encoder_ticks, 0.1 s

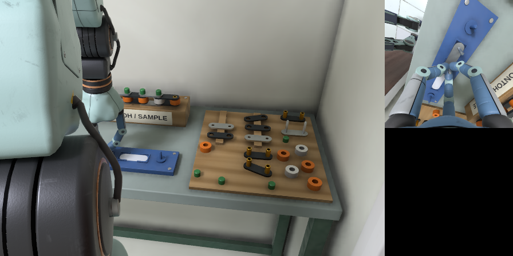R joints -16 23 125 4 24 16, 361 128 888, 0 6 -100, 100 -5 0, 0, tips 0 -7 146, 8 5 146, -7 4 146. Torso joints 285. Base. Camera -169 -153 1326, 81 13 -57, 15 -99 -1
1861,2310,3472,2090,2319,2226,0,0,-7,146,8,5,146,-7,4,146,285,0,0,2048

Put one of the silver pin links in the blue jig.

1861,2309,3473,2090,2319,2226,17,0,12,134,-17,-10,126,17,-6,129,285,0,0,2048
